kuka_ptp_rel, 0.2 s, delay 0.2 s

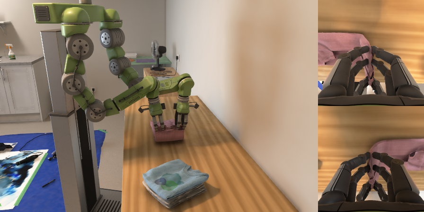R joints -31 -16 33 99 126 136 52, 405 -22 112, 16 5 -99, -31 95 0, 0, tips 18 -6 147, 18 10 146, -18 10 147, -18 -7 147. L joints -21 17 22 70 124 147 -110, 517 14 113, -8 -2 -100, 31 -95 -1, 1, tips 18 6 147, 18 -11 146, -18 -11 147, -18 6 147. Torso joints 784. Base. Camera 649 -1250 688, -18 92 -34, 98 19 -1

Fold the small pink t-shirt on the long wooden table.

R: PTP_REL {A1 0.69, A2 -0.08, A3 -0.02, A4 0.09, A5 0.42, A6 -0.13, A7 -0.46}
R: GRIP(0.0)
L: PTP_REL {A1 -0.34, A2 0.65, A3 -0.45, A4 -0.49, A5 0.16, A6 -0.38, A7 0.59}
L: GRIP(0.0)
SET_base({forward -16.5, left 51.2, turn_left 0.00})
